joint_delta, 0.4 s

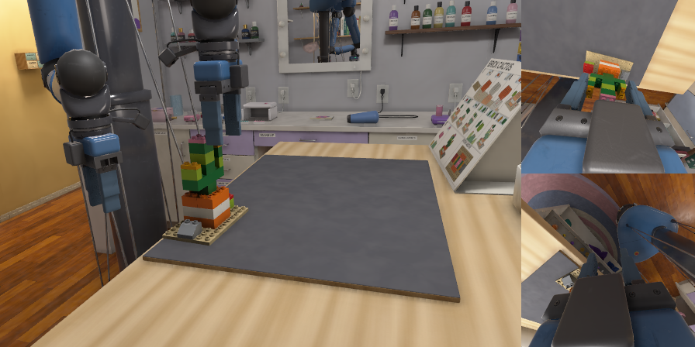R joints 18 -20 120 -1 -99 74, 290 -299 75, 0 0 -100, -100 4 0, 43. L joints -43 26 85 1 -111 65, 442 -137 184, 0 0 -100, 38 -92 0, 70. Torso joints 832. Base. Camera 957 -609 321, -65 70 -29, 74 67 -5

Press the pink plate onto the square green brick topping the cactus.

L592559407500532505500 B500500500
